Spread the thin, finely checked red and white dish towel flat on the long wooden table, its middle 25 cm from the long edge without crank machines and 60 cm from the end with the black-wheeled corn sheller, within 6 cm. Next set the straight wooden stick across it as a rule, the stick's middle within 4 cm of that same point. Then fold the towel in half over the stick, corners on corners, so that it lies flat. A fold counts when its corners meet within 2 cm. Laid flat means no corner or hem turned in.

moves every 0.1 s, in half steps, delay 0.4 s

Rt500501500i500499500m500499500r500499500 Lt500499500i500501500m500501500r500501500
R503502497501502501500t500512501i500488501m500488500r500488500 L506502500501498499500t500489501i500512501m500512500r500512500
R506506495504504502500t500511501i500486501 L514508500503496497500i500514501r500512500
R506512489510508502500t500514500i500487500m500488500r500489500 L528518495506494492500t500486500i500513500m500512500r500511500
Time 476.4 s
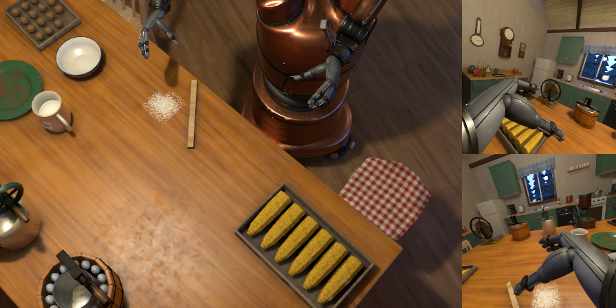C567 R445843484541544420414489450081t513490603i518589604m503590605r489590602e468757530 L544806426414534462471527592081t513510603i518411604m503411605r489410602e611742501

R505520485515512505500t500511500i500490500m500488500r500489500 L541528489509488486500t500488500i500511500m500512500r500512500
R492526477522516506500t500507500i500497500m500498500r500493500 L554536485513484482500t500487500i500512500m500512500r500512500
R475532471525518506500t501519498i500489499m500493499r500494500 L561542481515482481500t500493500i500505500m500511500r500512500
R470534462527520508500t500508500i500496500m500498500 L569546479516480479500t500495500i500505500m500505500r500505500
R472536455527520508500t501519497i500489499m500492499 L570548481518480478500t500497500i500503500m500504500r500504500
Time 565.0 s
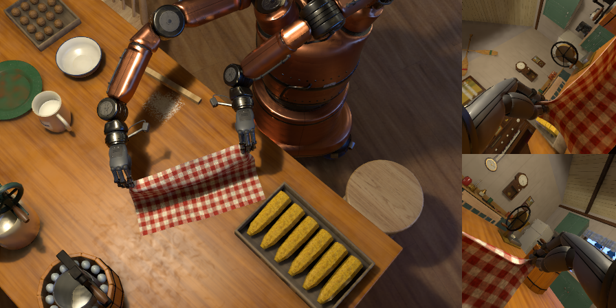C567 R423866387522574436503434425000t512537604i518541605m503539606r489538602e449829496 L504868414509575435490566574000t512467605i519458606m503460606r489461602e556804479

R480562555509488495500 L483560555508498500500
R481554550509490495500 L486552552508498503500
R482544548507492496500 L486544549507498502500
R482532548507492499500 L486534549507498502500
R484526545507494499500 L486526546507498502500
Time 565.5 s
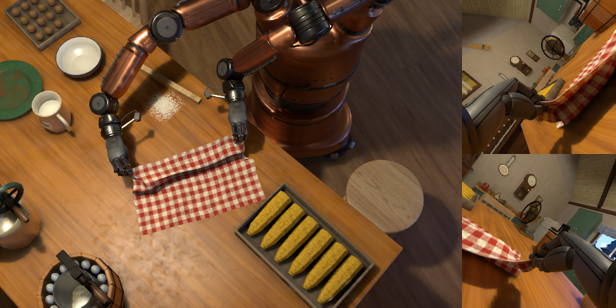C567 R417886403531578445508440420000t512537604i518541605m503540606r489538602e448841498 L499887430510580441488560579000t512467605i519458606m503460606r489461602e548814483

R487518539506496500500 L489518541506498500500
R490512534e504524502 L490512534503498500500
R492506524503500500500e504518502 L495506524
R494504517e504514499 L497502514503498500500
R497500508e502510496 L498502507
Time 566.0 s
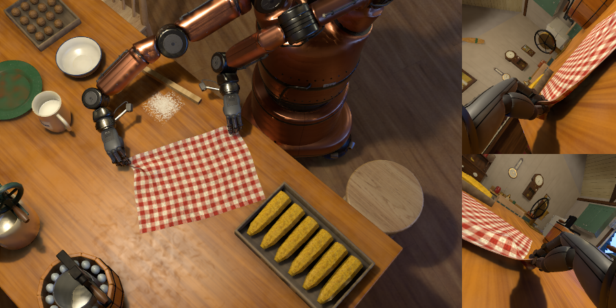C567 R412896416536580453512445417000t511537604i518541605m503540607r489538602e452853495 L495897443509584447485554583000t512467605i519458606m503460606r489461602e543820487

L500500503500500500500
hold
hold
hold
hold
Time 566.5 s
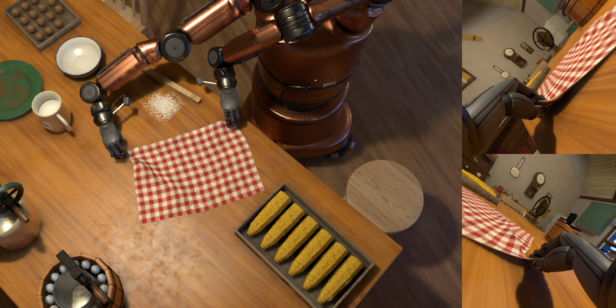C567 R411898421536581454513447416000t511537604i518541605m503540607r489538602e453857495 L494899448510585448484553584000t512467605i519458606m503460606r489461602e542821489

Rt502508497i499495498m500497497r500502500 Lt502489496i498506498m500504498r500499500
Rt502498499i500505500m500506499r499509501 Lt501499499i499497500m500495500r500493501
Rt501487500i500514500m500512499r499517500 Lt501509500i499487501m500485500r499485501
Rt501484501i499514500m501516500r499517500 Lt501512500i500485501m500483500r500485500
Rt501485500i499515498m501513499r501512500 Lt501512500i500485500m500487500
Rt500493500i500509499r501506500 Lt500507500i500492499r501492499
Ri500504500m500503500 Li500497499
Li500500499
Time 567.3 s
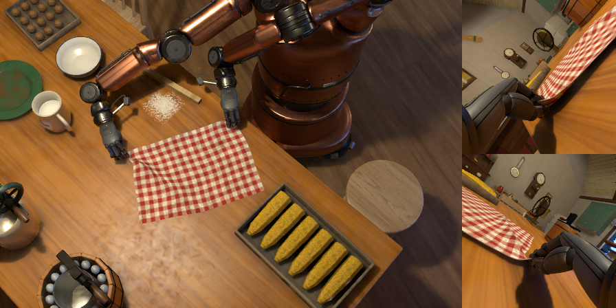C567 R411898421536581454513447416006t512530604i518548606m503548605r488550603e453857495 L494898448510585448485553583007t512471605i517452607m503451606r489452603e542821489

hold
hold
hold
Lm500500499
hold
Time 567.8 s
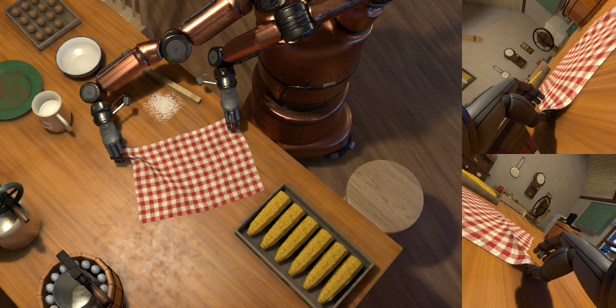C567 R411898421536581454513447416026t512520604i517559605m503558605r489559603e453857494 L494898448510585448485553583026t513480605i518441605m503442605r490441602e542821489

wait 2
Rt500499501
Re493492507
R497496500501502501500e475468523 L499498501
R496494501503504503500e466444543 L498494504
R496488507505508506500t500499500e460426551 L498488510503500500500
R493482513508512509500 L495482513508500500500
R490474512511514512500t500500499 L495476515514500500500
R488472514515516513500 L495474518520500501500
R487466515519518515500 L495466518523500501500
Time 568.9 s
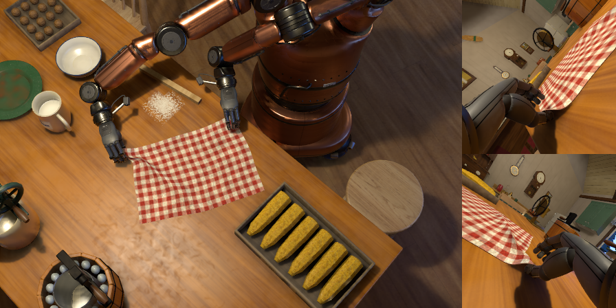C567 R410897421534582455512448415026t513520605i517559605m503558605r489559603e447846502 L494898448510585448485553584026t513480605i518441605m503441605r490441602e542820489

R488460514518518516500 L497460517525502501500
R491454511516520517500 L501454516523506504500
R494448511515522516500 L507448513517508506500
R497442511514522515500 L518444513513512507500
R497444511510522513500 L531442512507514510500
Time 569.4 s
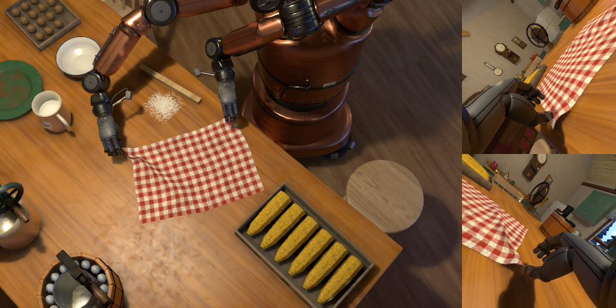C567 R406890425517591463504461408026t513520604i517559605m503558605r489559603e444823512 L493891453510592463485538591026t513480605i518441605m503441605r490441602e546810486

R500446511507522513500 L544440511504516513500e569434477
R502452514505520511500 L552444511501518513500
R504458513503518509500 L556452510498518513500
R502466511501516507500 L552460509497516511500
R501476510501510504500 L539470507497510508500
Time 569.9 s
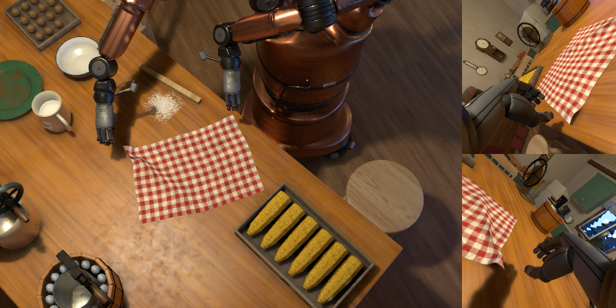C567 R404876428497596472489472405026t513520604i517559605m503558605r489559603e449801516 L497876457499596474493526596026t513480605i518441605m503441605r490441602e561794481

R500486506501506501500 L524482505500506506500
R500494503 L511492503500504503500
hold
R500498500
hold
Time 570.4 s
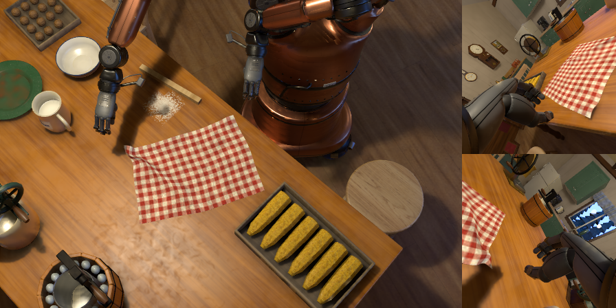C567 R405867431487596475478473406026t513520604i517559605m503558605r489559603e454792519 L509865459486595473503528596026t513480605i518441605m503441605r490441602e576781479

hold
hold
L500498497
hold
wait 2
R504506493500502500500
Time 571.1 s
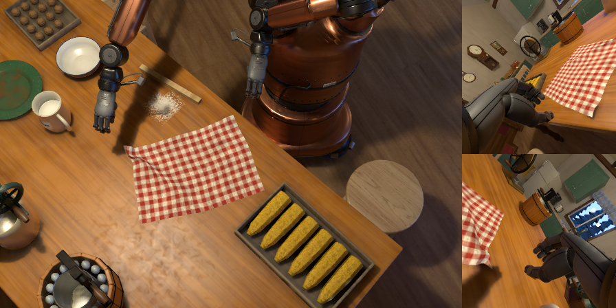C567 R404866431487596475477473407026t513520604i517559605m503558605r489559603e454791519 L510865459485595473504528596026t513480605i518441605m503441605r490441602e577781479

R510514485500506500500
R519526471499510499500
R527536458499514499500
R536546447499516499500
R539552442499518499500 L500500500
R536552439499520499500
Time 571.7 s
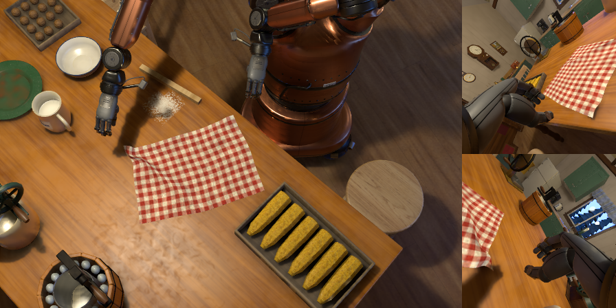C567 R406870428487596476473473408026t513520604i517559605m503558605r489559603e453793518 L510865459485595473504528596026t513480605i518441605m503441605r490441602e577781479

R534552437499518499500
R533550439497514497500e491560456
R529550443497512497500e494564456
R523550451500510497500e498560458
R520546457499508499500e503552462
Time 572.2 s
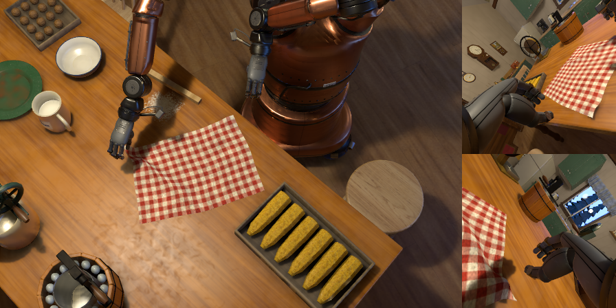C567 R416883412484596477457472414026t513520604i517559605m503558605r489559603e449806508 L510865459485595473504528596026t513480605i518441605m503441605r490441602e577781479

R514538471499506499500e502542473
R508530485
R503520494
R501512499
R500508500
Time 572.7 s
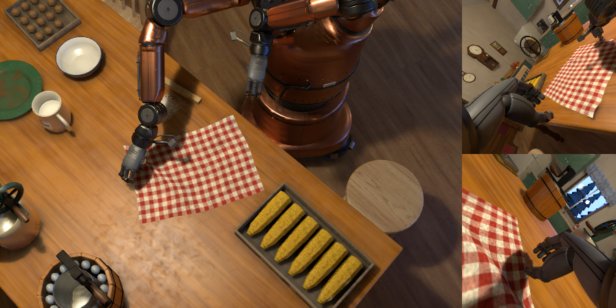C567 R422896400485596477449472418026t513520604i517559605m503558605r489559603e449821498 L510865459485595473504528596026t513480605i518441605m503441605r490441602e577781479

hold
R500506500
Rt501499501
hold
R497506497
R496506493t501498501
R492506488
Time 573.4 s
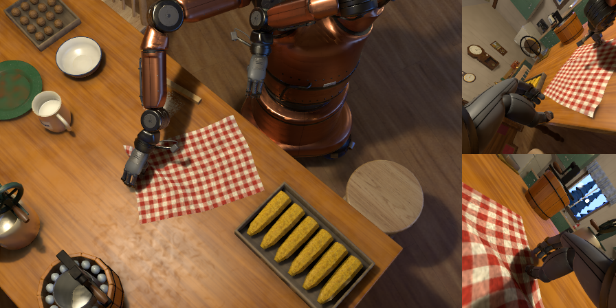C567 R422899399485596477449472419025t512521604i517559605m503558605r489559603e449823497 L510865459485595473504528596026t513480605i518441605m503441605r490441602e577781479

R489506486
R488506481
R488506478
R486508480
R486508480
R488506484
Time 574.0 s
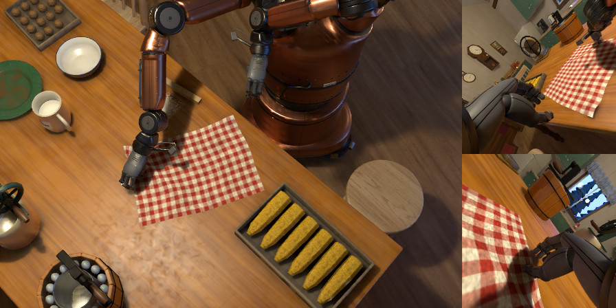C567 R420898396485596477449472419026t513520605i517559605m503558605r489559603e451823493 L510865459485595473504528596026t513480605i518441605m503441605r490441602e577781479

R490506487
hold
hold
hold
hold
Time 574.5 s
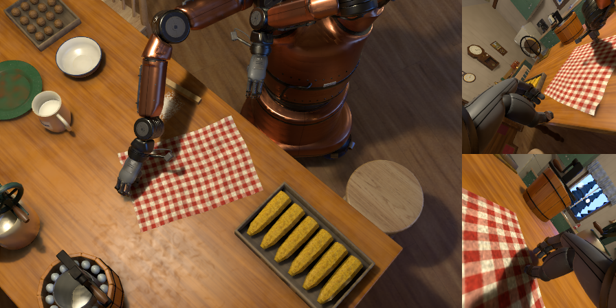C567 R417898391485596477449472419026t513520605i517559605m503558605r489559603e454824487 L510865459485595473504528596026t513480605i518441605m503441605r490441602e577781479

Re509492486
Re518480478
Re519480477
R499508501e518484478
Re518488478
Rt500499500e515492483
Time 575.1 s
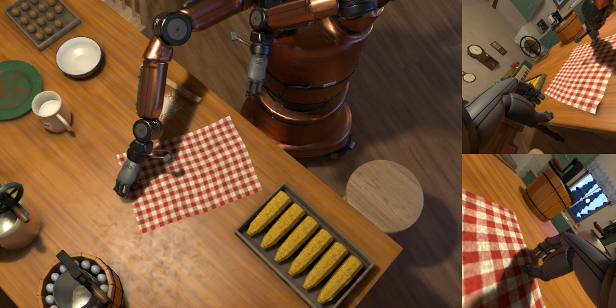C567 R417898391485596477449472419026t513520605i517559605m503558605r489559603e456822485 L510865459485595473504528596026t513480605i518441605m503441605r490441602e577781479

Re513494485
hold
Rt499499500e512498486
hold
Re513498485
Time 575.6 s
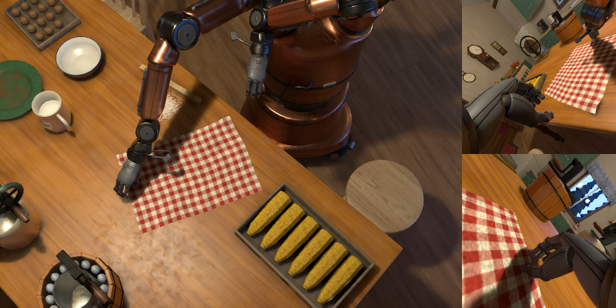C567 R417898391485596476449472419026t513520605i517559605m503558605r489559603e461817480 L510865459485595473504528596026t513480605i518441605m503441605r490441602e577781479

hold
Re513498485
hold
R499504501t500490500i500509500m500509500r500509500
R498498504t500486500i500510500m500510500r500510500e512492492
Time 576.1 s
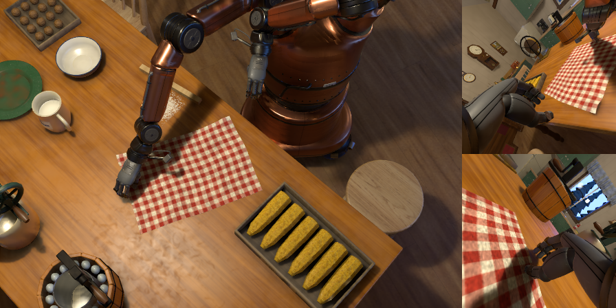C567 R417898390485596476449472419026t512520604i517559605m503558605r489559603e464816476 L510865459485595473504528596026t513480605i518441605m503441605r490441602e577781479

R500486506t500485500e510484493
R503470509t500487500e504472504
R499456517500502500500t500496500e499458520
R502450534501500499500t500503500e495444535
R504448554502500496500t500505500e490436548
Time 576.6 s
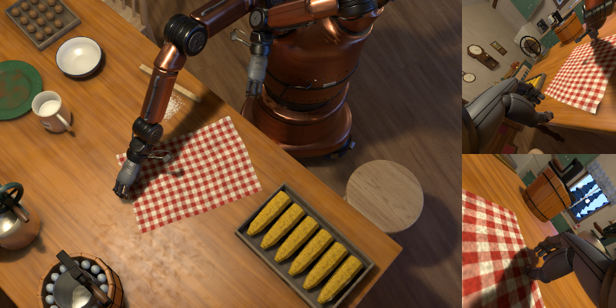C567 R417898391485596476449472419041t512513604i517567605m503567605r489567603e467813474 L510865459485595473504528596026t513480605i518441605m503441605r490441602e577781479

R508452572499500493500e485432563
R509458588500500492500e481434579
R508462596500500492500t500501500e479440588
R508464602499500490500e483446596
R510466601499498490500
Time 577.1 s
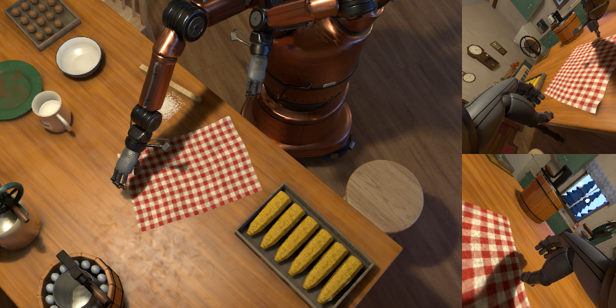C567 R418886400487596477448473419048t512508604i517569605m503568605r489569603e465798485 L510865459485595473504528596026t513480605i518441605m503441605r490441602e577781479

R512470601500498489500
R515480601500500489500
R518490601500500489500
R521500604499498487500
R524506604500498486500
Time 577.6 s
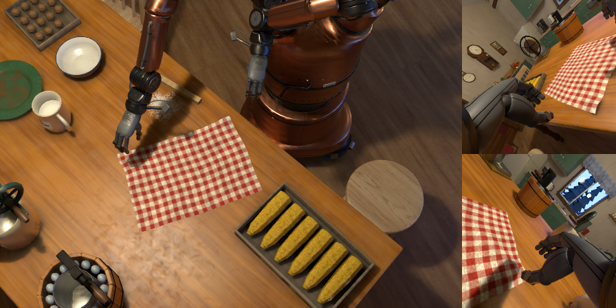C567 R421876426495597476447477419046t513509604i517569605m503568605r489569603e461784510 L510865459485595473504528596026t513480605i518441605m503441605r490441602e577781479

R524510604500500486500
R523510594499500487500
R516506567
R509502538500500497500
R505502526500500497500e506500521
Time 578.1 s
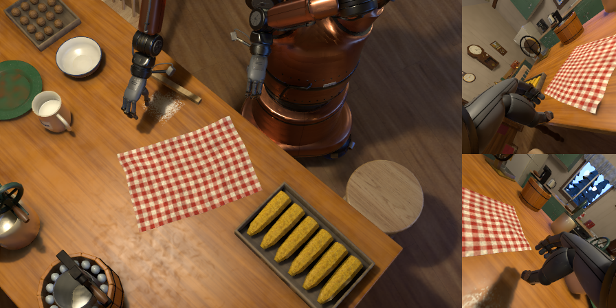C567 R427876454506597477446484418046t513509604i517569605m503568605r489569603e460782537 L510865459485595473504528596026t513480605i518441605m503441605r490441602e577781479

R505504526500500494500e508490506
R508504529e513482493
R509504527500498497500e516480488
R509504527502498496500e513482488
R514512544502500493500e513480488
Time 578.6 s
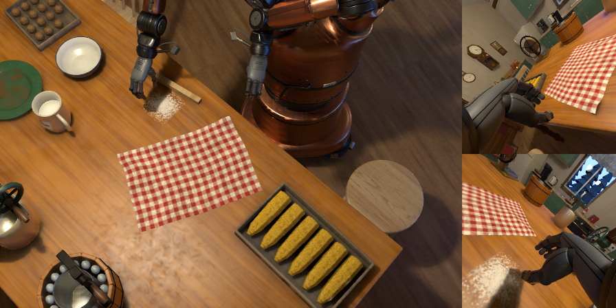C567 R431878468511597477445487418046t513509604i517569605m503568605r489569603e462783549 L510865459485595473504528596026t513480605i518441605m503441605r490441602e577781479

R519524567500500492500e513482488
R521532569500498489500e506492489
R520532556502498490500e497502491
R513528537502500493500e492506494
R508520523e492508497
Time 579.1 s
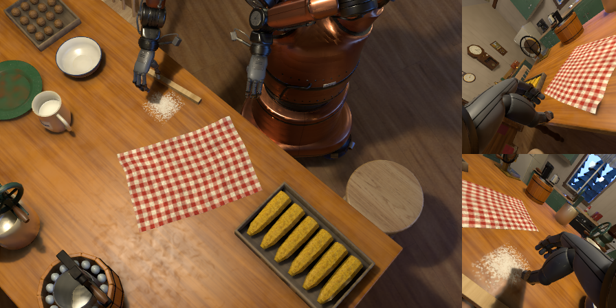C567 R434880479516596478445490417046t513509604i517569605m503568605r489569603e466777546 L510865459485595473504528596026t513480605i518441605m503441605r490441602e577781479

R505512511e494506500
hold
hold
hold
hold
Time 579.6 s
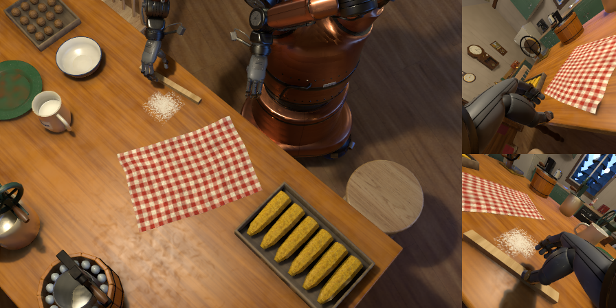C567 R438887490522595478445494417046t513509604i517569605m503568605r489569603e465779545 L510865459485595473504528596026t513480605i518441605m503441605r490441602e577781479

R504504499
R509512497e492508494
R513520493e486514488
R516528491501498499500e482518490
R517532489e479522489
R516532491e479522487
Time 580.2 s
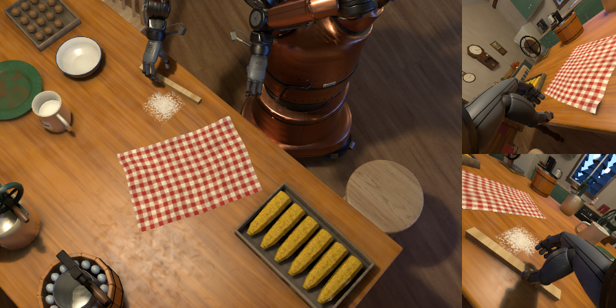C567 R439889490522595478445494417046t513509604i517569605m503568605r489569603e464779544 L510865459485595473504528596026t513480605i518441605m503441605r490441602e577781479

R513528493e482520487
R509522495e485518490
R504516496e489514494
R501510499
hold
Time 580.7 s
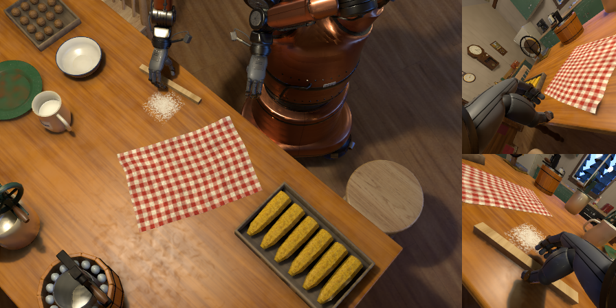C567 R443897487523595479446495416046t513509604i517569605m503568605r489569603e459785541 L510865459485595473504528596026t513480605i518441605m503441605r490441602e577781479

hold
hold
Rt500512500i500488500m500488500r500488500
hold
Rt500511500i500488500m500487500r500487499
Rt500510500m500494500
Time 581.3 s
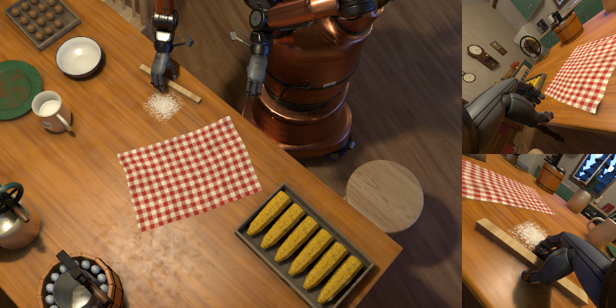C567 R443900487523595479445495416046t513509604i517569605m503568605r489569603e457787541 L510865459485595473504528596026t513480605i518441605m503441605r490441602e577781479

Rt500506500i500495500m500494500r500494500
Ri500495500
Rt500503498i500497499m500498498r500499500
Rt501511496i500495498m500497498r500497499
Rt502517494i500493497m500496498
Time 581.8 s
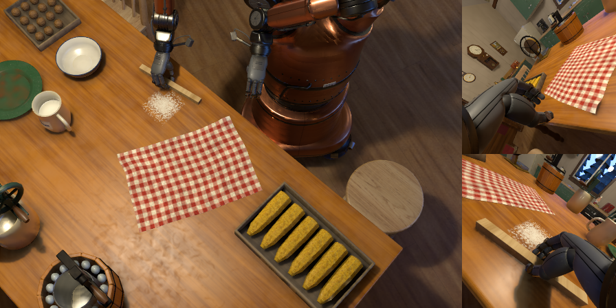C567 R443900487523595479445495416018t513524605i517554605m503554606r489554602e457787541 L510865459485595473504528596026t513480605i518441605m503441605r490441602e577781479

Rt501516495
Ri500492497m500495498
Rr501497499
hold
Ri499492498
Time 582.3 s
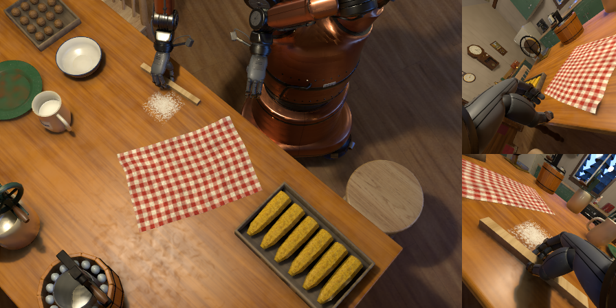C567 R443900487523595479445495416015t513525604i518553605m503553605r489552602e457787541 L510865459485595473504528596026t513480605i518441605m503441605r490441602e577781479

hold
R500496497
R502488493
R505476485
R509466475500498500500
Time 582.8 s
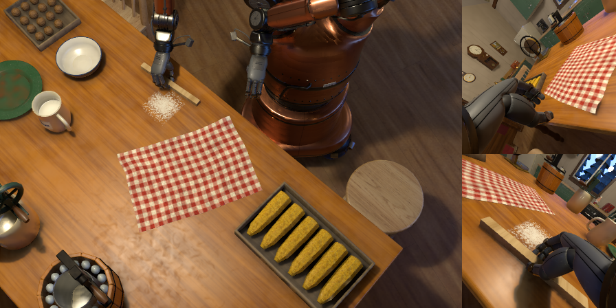C567 R443900487523595479445495416015t513525604i517553605m503552605r490551602e457787541 L510865459485595473504528596026t513480605i518441605m503441605r490441602e577781479

R511462459500494500500
R514462442500486500500
R518470428500478500500
R521484417500472500500
R524494409499468499500
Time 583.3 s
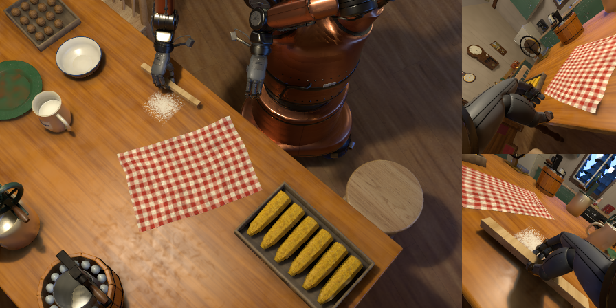C567 R445893481523595480447495415015t513525604i517553605m503552605r490551602e461781537 L510865459485595473504528596026t513480605i518441605m503441605r490441602e577781479

R526498405497464500500
R526498402499464501500
R526500402500464500500
R527500403500464500500t499515495m501496499
R527500403500462500500
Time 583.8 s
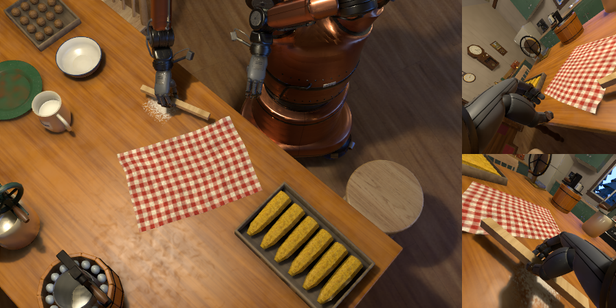C567 R451889459528595486472494404015t513525604i517553605m503552605r490551602e458784527 L510865459485595473504528596026t513480605i518441605m503441605r490441602e577781479

R527500403500462500500e505530415
R527498403501464501500e508536418
R527500406500466503500
R525504413499470501500
R521508428500476500500
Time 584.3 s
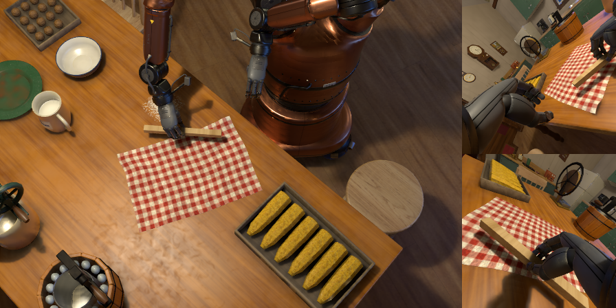C567 R458889432531595496506494400015t513525604i517553605m504552605r490551602e458791505 L510865459485595473504528596026t513480605i518441605m503441605r490441602e577781479

R514514445500482500500e522536438
R511520459500490500500e521532447
R509524469499496501500e512530464
R508526479e505526479
R505524485
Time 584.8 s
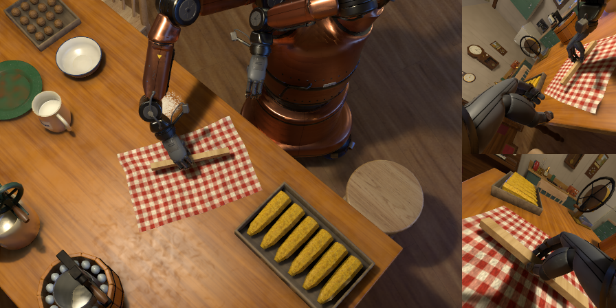C567 R464891411531595505532495405015t513525604i517553605m504552605r490551602e463801485 L510865459485595473504528596026t513480605i518441605m503441605r490441602e577781479

R503518486
R503512492
R502506496
hold
hold
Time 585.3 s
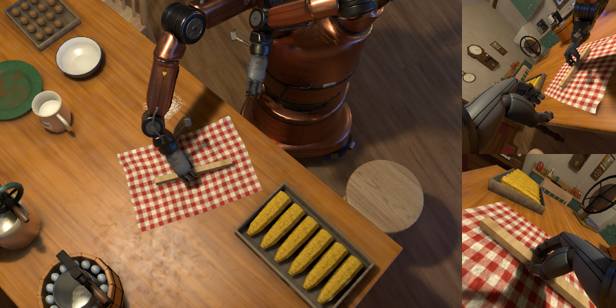C567 R466897405530595505533494406015t513525604i517553605m504552605r490551602e465808478 L510865459485595473504528596026t513480605i518441605m503441605r490441602e577781479

hold
R501498499500496500500
R502498496500492500500
R503498494501492499500
R503498492500492500500
R504500493500492500500e509508486
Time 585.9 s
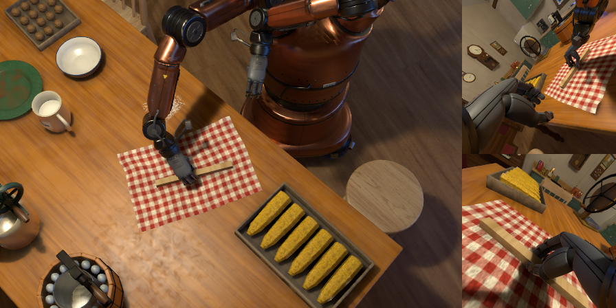C567 R466898404530595505534494406015t513525604i517553605m504552605r490551602e465809478 L510865459485595473504528596026t513480605i518441605m503441605r490441602e577781479

R503502497e510504488
Re504502493
hold
Rt499514496r500497499
hold
